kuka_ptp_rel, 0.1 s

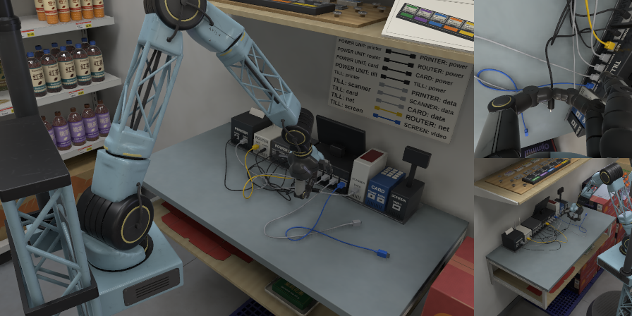R joints -26 22 -33 123 53 24 -76, 684 9 109, 37 11 -92, 82 42 38, 0, tips 0 -13 158, 30 95 176, 0 7 161, -30 95 176. Torso joints 456. Base. Camera -126 -818 851, 47 73 -49, 85 -53 2

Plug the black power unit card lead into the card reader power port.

PTP_REL {A1 2.85, A2 1.14, A3 1.57, A4 -2.06, A5 -0.40, A6 2.82, A7 -5.22}
GRIP(0.3)
